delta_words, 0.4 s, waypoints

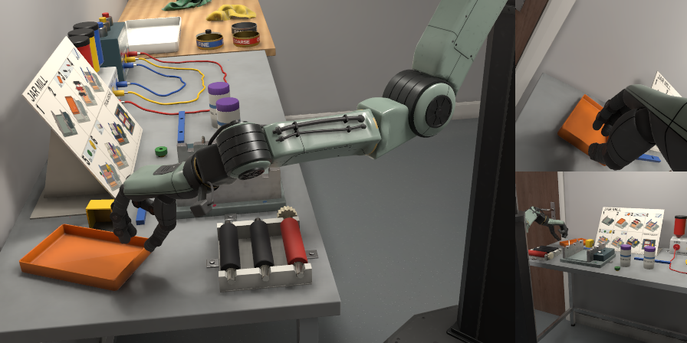R -230 573 915, -32 94 12, -88 -34 33, 22, tips 20 35 149, 31 76 150, 8 77 150, -13 48 80. Base. Camera 646, -2 45 89, 100 5 0

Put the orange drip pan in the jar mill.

R left 15 down 47 away 5 tipaway 0 close 1t500499500i500501500r500500500 B500500500
